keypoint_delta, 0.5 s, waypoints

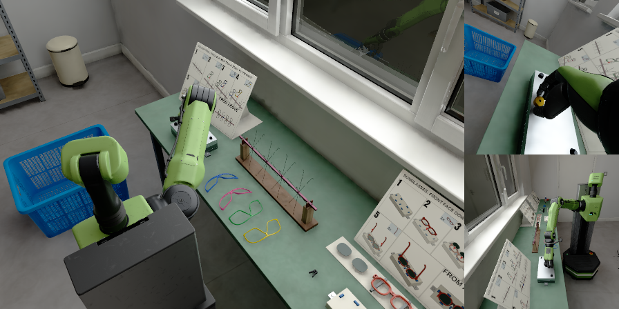R -241 1082 1273, -9 100 -3, -31 0 95, 26, tips 16 26 125, 24 67 125, 6 66 125, -10 43 57. Base. Camera 1151, -2 69 72, 100 3 0

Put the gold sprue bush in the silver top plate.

R500500500504500488497500512t500496500i500505500m501512501r500498509 B500500500
